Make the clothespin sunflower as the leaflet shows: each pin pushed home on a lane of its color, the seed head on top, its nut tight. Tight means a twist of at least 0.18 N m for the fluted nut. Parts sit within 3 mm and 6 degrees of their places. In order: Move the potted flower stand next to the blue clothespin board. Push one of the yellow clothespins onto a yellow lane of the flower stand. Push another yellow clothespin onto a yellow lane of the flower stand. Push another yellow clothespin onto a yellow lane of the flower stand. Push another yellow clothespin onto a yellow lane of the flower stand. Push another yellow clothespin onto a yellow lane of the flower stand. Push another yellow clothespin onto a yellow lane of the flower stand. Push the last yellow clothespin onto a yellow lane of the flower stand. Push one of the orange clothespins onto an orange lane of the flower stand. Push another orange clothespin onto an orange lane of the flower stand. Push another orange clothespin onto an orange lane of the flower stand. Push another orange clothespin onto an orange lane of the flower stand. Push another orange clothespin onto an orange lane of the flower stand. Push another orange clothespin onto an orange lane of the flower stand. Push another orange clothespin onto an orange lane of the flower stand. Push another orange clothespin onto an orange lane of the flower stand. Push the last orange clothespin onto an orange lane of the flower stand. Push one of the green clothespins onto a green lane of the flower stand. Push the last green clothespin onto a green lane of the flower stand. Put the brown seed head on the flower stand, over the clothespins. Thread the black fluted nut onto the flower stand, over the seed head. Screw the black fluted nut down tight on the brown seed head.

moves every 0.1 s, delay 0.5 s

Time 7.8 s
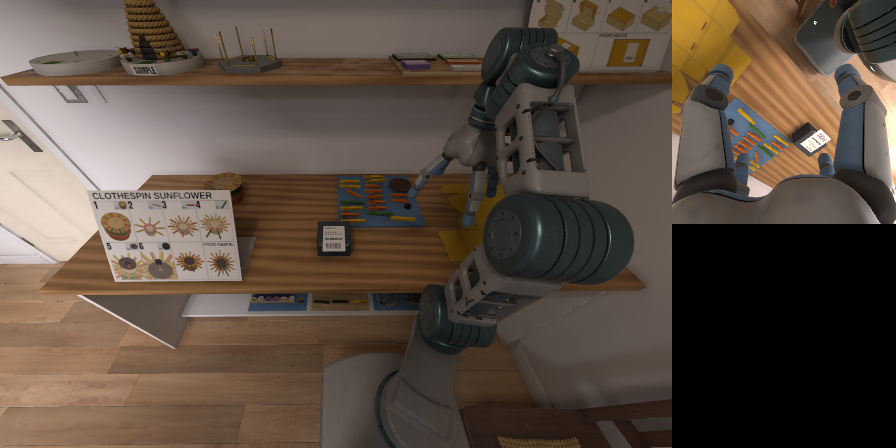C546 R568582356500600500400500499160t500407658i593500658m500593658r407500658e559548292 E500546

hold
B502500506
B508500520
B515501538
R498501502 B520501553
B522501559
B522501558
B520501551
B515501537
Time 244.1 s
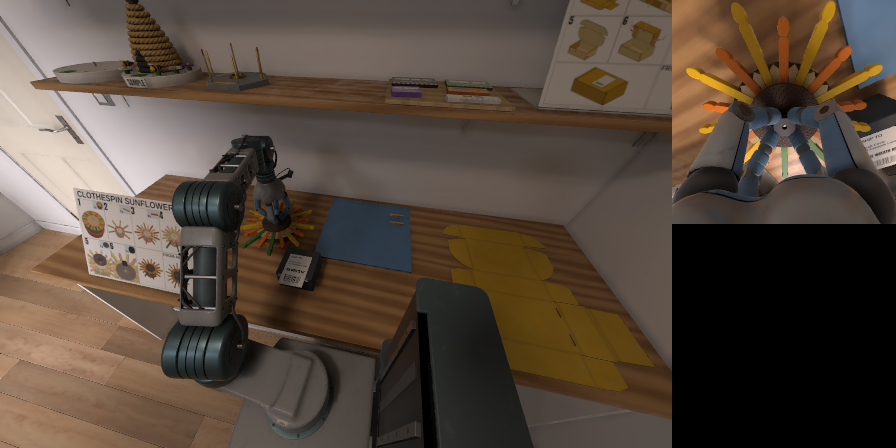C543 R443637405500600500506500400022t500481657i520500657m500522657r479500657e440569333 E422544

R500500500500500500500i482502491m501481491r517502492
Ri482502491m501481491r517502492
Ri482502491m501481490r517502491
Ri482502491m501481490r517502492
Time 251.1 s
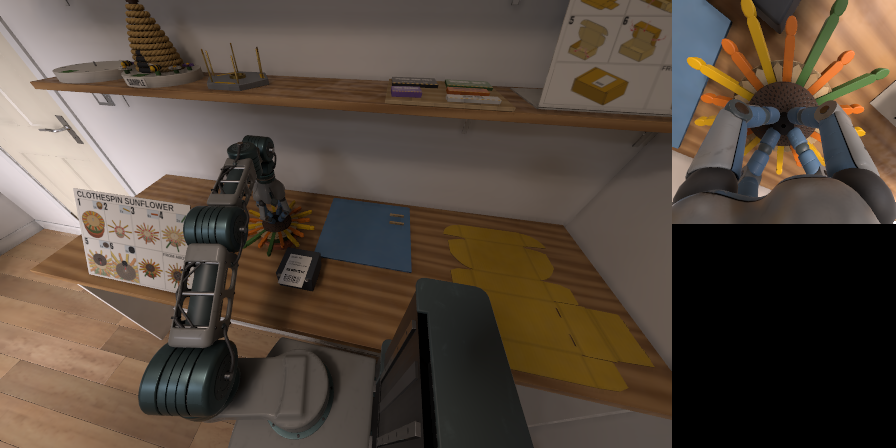C544 R443637404500600500411500545022t500479656i520500657m500520657r479500657e438582332 E422544

R500499499500553500500
R500499499500553500500
R500499499500553500500
R500499499500552500500e516475488
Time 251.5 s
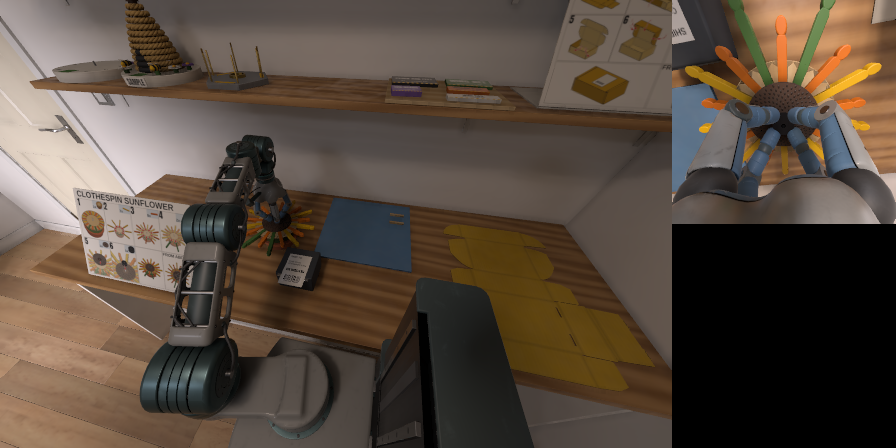C544 R443636404500600500469500595022t500479656i520500657m500520657r479500657e437580332 E422544

R500499499500552500500
R499500498501561501500
R499499498501565502500e509499495
R499499498500557501500
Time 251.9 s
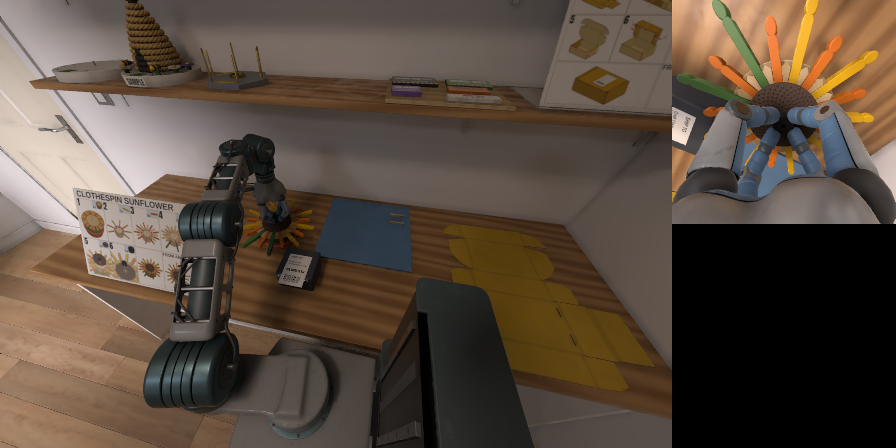C544 R443636404500600500548500588022t500479656i520500657m500520657r479500657e435580334 E422544

R499499499500553500500
R499499499500553500500
R499499499500553500500
R499499499501553500500
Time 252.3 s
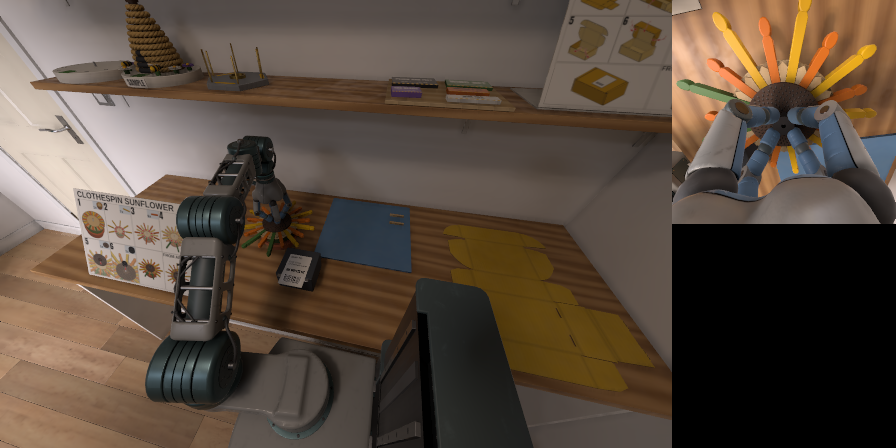C544 R443637404501600500596499528022t500479656i520500657m500520657r479500657e438575332 E422544

R499500499501553500500
R499499499500549500500
R499499499499530500500
R499499499500511500500t500510496r517499492
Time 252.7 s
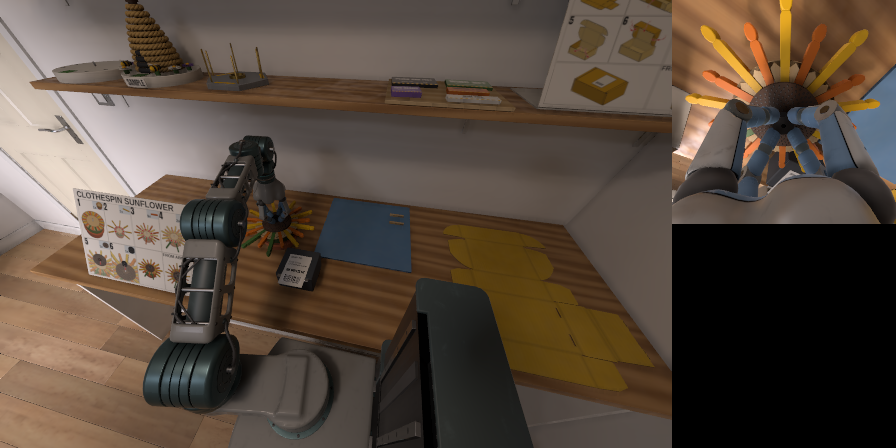C544 R443637404500600500587499450022t500479656i520500657m500520657r479500657e438577332 E422544

hold
hold
R499499500500498500500t500508497i487499494m500488494r513499494
R499499500500496500500t500503499i496500498m500496498r504500498
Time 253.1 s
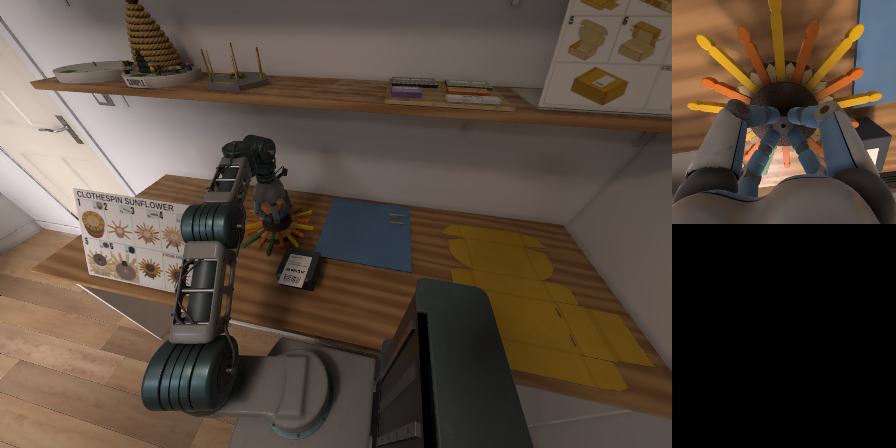C544 R443637404500600500531500405022t500479656i520500657m500520657r479500657e436581334 E422544

R499499499500493500500t500499500i501500500m500501500r499500500
R499500499500487500500t500497500i503500500m500503500r497500500
R499500500500471500500t500496500i504500500m500504500r496500500
R500500500500456500500
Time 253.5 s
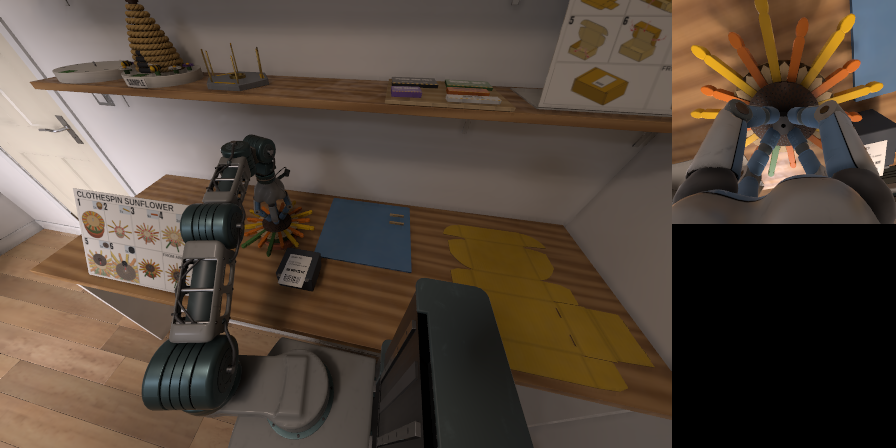C544 R443637404500600500526500403022t500479657i520500657m500520657r479500657e435581334 E422544

R500500500500449500500
R500499500500448500500i500500499
R501499500500448500500i502500500m500502500r499500500
R502499500500448500500t500499500r498500500
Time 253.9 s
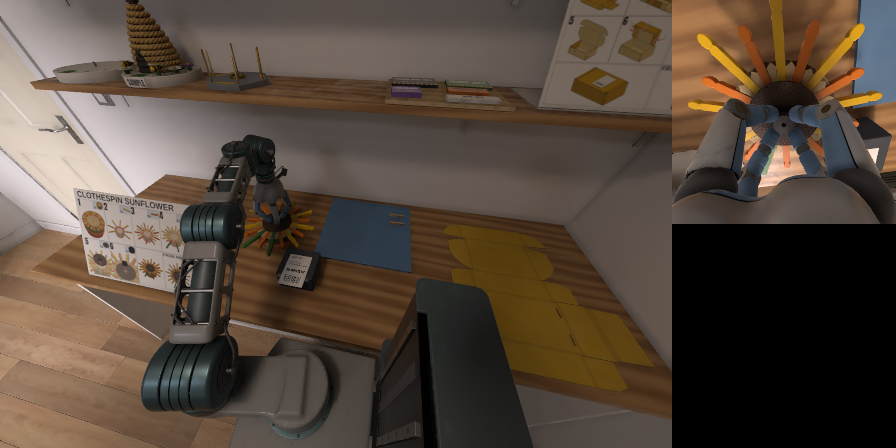C544 R443637404500600500541500409027t500476657i523500658m500522657r477500657e436581334 E422544

R501499500500448500500
R499500501500448500500m500501500
R499501500500449500500t500499500i501500500
R501501500500449500500m500501500
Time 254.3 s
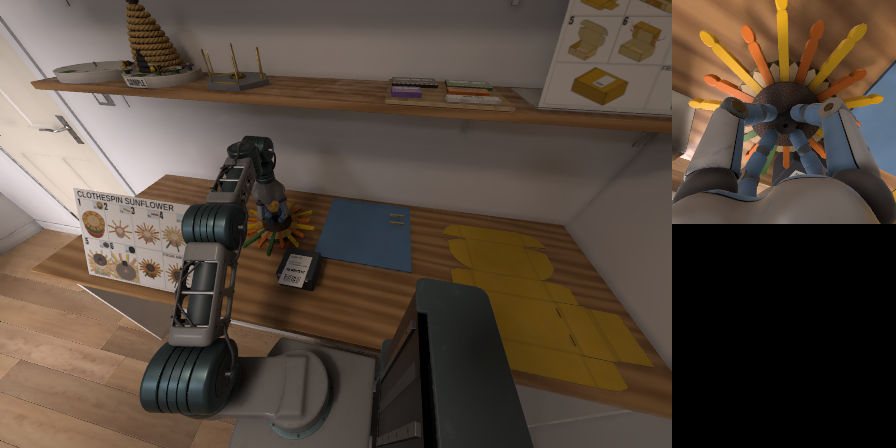C544 R443637404500600500593500463032t500474657i526500657m500525657r474500657e438580332 E422544

R500501500500448501500e496491497
R500500500499448501500
R499499499500447500500
R501499500500448500500
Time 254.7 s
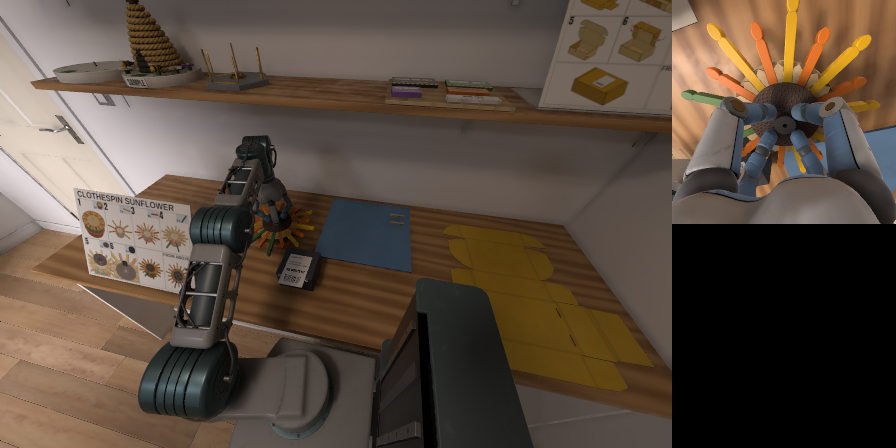C544 R443637404501600500592499539035t500473657i527500657m500527657r473500657e441582333 E422544

R500501500500448500500
R500501500500448500500
R501500500500449500500e499498498
R500500500500449500500e488495492
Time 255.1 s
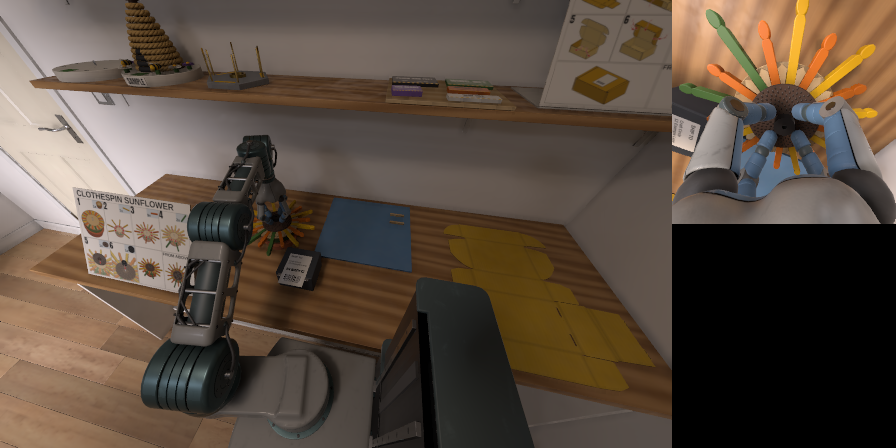C544 R443636404500600500538500593036t500472657i528500657m500528657r472500657e441579332 E422544

R499500499500448500500
R499499499500447499500
R501499501500448499500
R499500500500449500500e499499500
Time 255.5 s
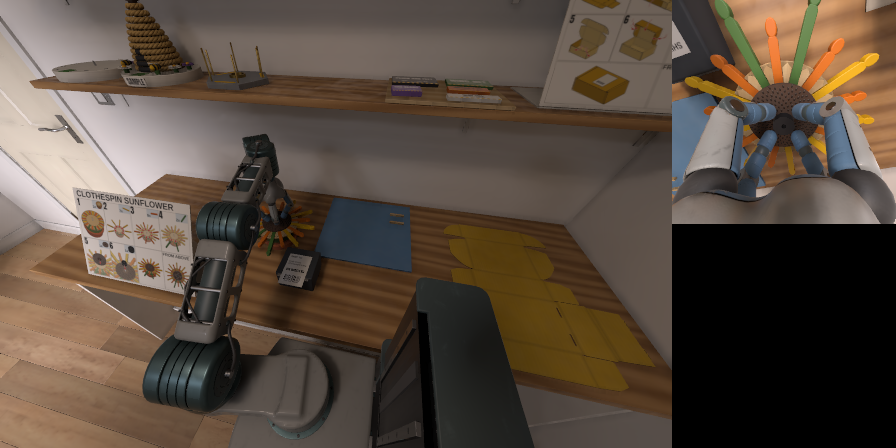C544 R443636404500600500461500592036t500472657i528500657m500528657r472500657e444581334 E422544

R499500500500449501500e492494495
R499499499500448500500
R500499500500448500500
R501499501500448500500
